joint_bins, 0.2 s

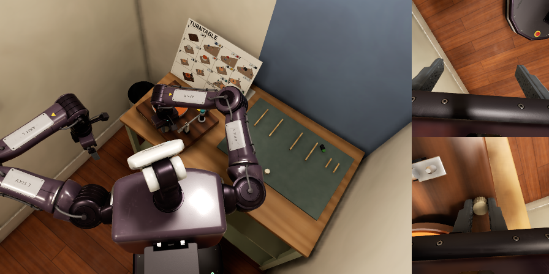R joints 99 2 -119 75 -64 16 -44, 510 16 63, 0 1 -100, -49 87 1, 22. L joints 134 68 -129 125 -83 14 72, 383 302 188, 0 0 -100, -94 -34 0, 110. Torso joints 757. Base. Camera -188 -26 1293, 46 -10 -88, -9 -99 6

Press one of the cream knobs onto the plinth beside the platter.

128 128 128 128 128 128 128 28 128 128 128 128 128 128 128 255 128 128 128 128
